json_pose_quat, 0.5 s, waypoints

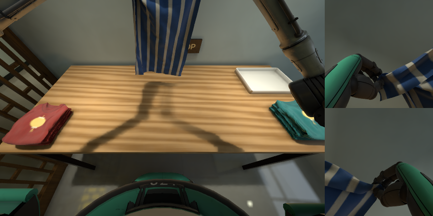R 695 -138 1301, 81 2 -59, 59 1 81, 0, tips 17 47 122, 26 57 126, 5 54 125, -13 49 122, -27 50 110. L 694 145 1293, 80 -11 -58, -58 8 -81, 0, tips 17 -47 121, 22 -60 125, 4 -60 125, -12 -55 122, -28 -57 109. Base. Head 0 48. Camera 116 0 1326, 60 0 -80, 0 -100 0
{"right": {"position": [0.695, -0.138, 1.301], "rotation": [0.316, 0.623, 0.637, 0.326], "gripper": 0.000, "thumb": [0.017, 0.047, 0.122], "index": [0.026, 0.057, 0.126], "middle": [0.005, 0.054, 0.125], "ring": [-0.013, 0.049, 0.122], "little": [-0.027, 0.050, 0.110]}, "left": {"position": [0.694, 0.145, 1.293], "rotation": [0.299, -0.585, 0.670, -0.345], "gripper": 0.000, "thumb": [0.017, -0.047, 0.121], "index": [0.022, -0.060, 0.125], "middle": [0.004, -0.060, 0.125], "ring": [-0.012, -0.055, 0.122], "little": [-0.028, -0.057, 0.109]}, "base": [0.000, 0.000, 0.000], "head": [0.001, 0.839]}

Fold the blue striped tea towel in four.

{"right": {"thumb": [0.019, 0.069, 0.110], "index": [0.020, 0.038, 0.118], "middle": [0.004, 0.046, 0.121]}, "left": {"position": [0.695, 0.145, 1.293], "thumb": [0.019, -0.066, 0.111], "index": [0.020, -0.044, 0.119], "middle": [0.004, -0.053, 0.122], "little": [-0.027, -0.057, 0.109]}, "base": [-0.017, 0.000, 0.003]}
